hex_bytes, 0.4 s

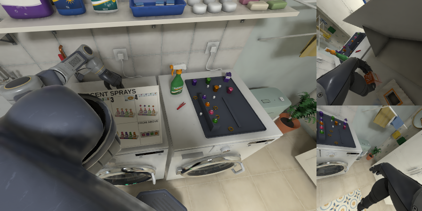R 462 418 -48, 0 100 0, 63 0 78, 96, tips 15 -12 123, 21 106 124, 4 106 125, -13 107 122, -28 104 102. L -229 555 518, 0 100 0, -97 0 25, 26, tips 15 -25 124, 23 -67 125, 6 -67 125, -10 -43 56, -22 -41 51. Base. Head 39 52. Camera 674, 0 79 62, 100 0 0

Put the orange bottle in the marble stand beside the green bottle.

80480380080080080000080080080080080080080080080080080080080080080086DA9E8A98018086B9E06800800800800800800800800800800800800800800800800800800800800
